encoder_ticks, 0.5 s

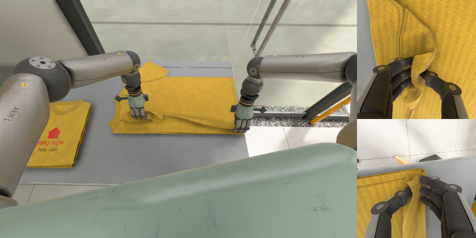R joints 76 54 -113 88 -69 7 -44, 388 -366 34, -34 8 -94, -92 19 35, 13, tips 0 -16 145, 23 15 147, 0 14 146, -23 14 147. L joints 79 4 -120 52 -67 15 -49, 559 95 32, -18 5 -98, 96 -20 -18, 10, tips 0 15 145, 23 -12 147, 0 -12 146, -23 -12 147. Torso joints 846. Base. Head -11 62. Camera 119 -15 753, 46 -9 -88, -20 -98 0
2908,2662,763,3054,1263,2130,1544,13,0,-16,145,23,15,147,0,14,146,-23,14,147,2947,2092,683,2645,1287,2223,1488,10,0,15,145,23,-12,147,0,-12,146,-23,-12,147,846,0,0,2048,1919,2753

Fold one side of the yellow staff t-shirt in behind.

2913,2689,771,3093,1291,2079,1556,22,0,-21,145,23,18,147,0,19,146,-23,18,147,2951,2098,689,2652,1306,2202,1492,18,0,18,145,23,-17,146,0,-16,146,-23,-17,146,846,0,0,2048,1920,2753
